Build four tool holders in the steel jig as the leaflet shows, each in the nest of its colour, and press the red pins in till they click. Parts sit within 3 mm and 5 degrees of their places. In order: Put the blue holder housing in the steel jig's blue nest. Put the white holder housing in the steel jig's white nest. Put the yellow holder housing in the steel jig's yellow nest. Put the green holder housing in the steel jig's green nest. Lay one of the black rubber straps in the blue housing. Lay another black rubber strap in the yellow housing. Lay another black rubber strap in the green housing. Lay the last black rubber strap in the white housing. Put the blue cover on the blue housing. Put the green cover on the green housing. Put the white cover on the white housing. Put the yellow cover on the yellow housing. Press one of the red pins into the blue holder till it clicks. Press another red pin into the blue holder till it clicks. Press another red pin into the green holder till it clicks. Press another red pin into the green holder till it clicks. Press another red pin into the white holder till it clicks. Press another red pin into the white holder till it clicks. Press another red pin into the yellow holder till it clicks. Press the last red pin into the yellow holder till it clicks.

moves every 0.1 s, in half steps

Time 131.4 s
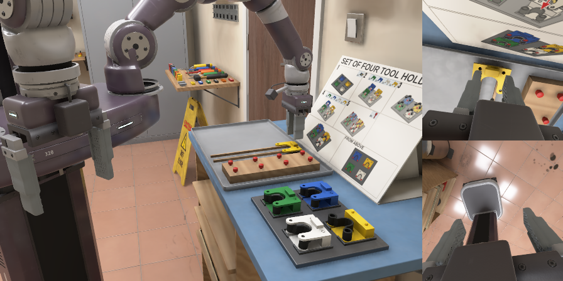C521 R455554351500600500441500419094e414446373 L560599505500600499524499403036e518489485

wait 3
L498498499
L497498498
hold
hold
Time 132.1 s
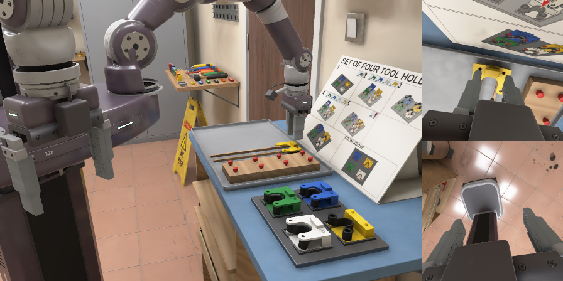C521 R455554351500600500441500419094e415446373 L560599504500600500524500403036e518489485

L498498499
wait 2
L497508500501502498500
L497518500
L497524500
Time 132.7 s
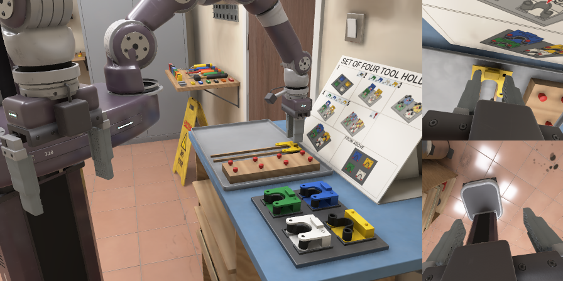C521 R455554351500600500441500419094e414446373 L560602504500600500523500403036e519490485

L499522502
L497518500
L498512499
L498504499
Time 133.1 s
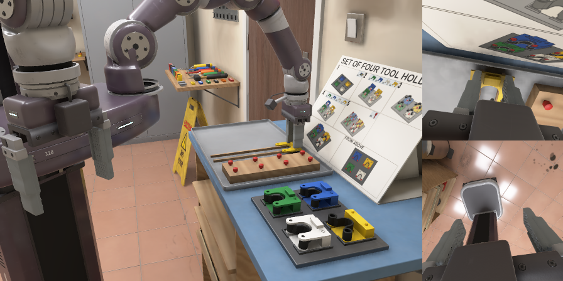C521 R455554351500600500441500419094e414446373 L560606505500600500523500403036e520494486

hold
L496498499500500500464
hold
hold
hold
